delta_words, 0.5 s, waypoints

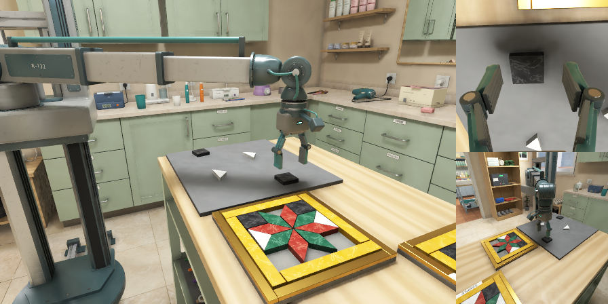R 159 266 664, 0 100 0, -93 0 -38, 64. Base. Camera 346, -1 33 94, 100 3 0

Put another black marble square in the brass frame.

R left 4 down 12 away 28 tipaway 0 B500500500
